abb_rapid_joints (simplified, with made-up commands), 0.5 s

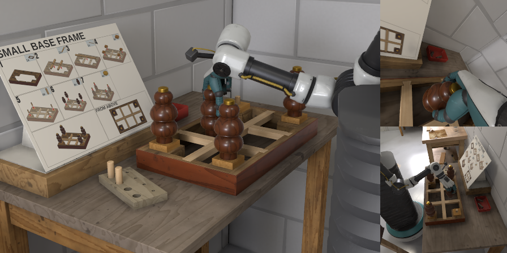R joints 14 22 95 -10 -89 57, 466 -446 108, 0 0 -100, 50 -87 0, 59, tips 15 7 124, 24 82 125, 6 79 125, -10 40 60, -21 41 53. Torso joints 404. Base. Camera 179 949 566, 23 -91 -34, -97 -24 -1
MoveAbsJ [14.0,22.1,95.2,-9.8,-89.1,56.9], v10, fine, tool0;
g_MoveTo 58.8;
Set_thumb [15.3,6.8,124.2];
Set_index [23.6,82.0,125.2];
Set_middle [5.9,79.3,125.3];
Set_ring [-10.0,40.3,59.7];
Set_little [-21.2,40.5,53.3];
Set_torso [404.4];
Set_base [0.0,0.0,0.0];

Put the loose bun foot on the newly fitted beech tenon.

MoveAbsJ [15.5,23.3,97.8,-8.5,-93.0,55.9], v60, fine, tool0;
g_MoveTo 43.9;
Set_thumb [16.2,26.7,122.3];
Set_index [22.6,71.3,124.2];
Set_middle [5.9,68.9,122.3];
Set_ring [-9.9,42.3,55.9];
Set_little [-21.4,41.5,51.0];
Set_base [-0.1,0.0,0.0];
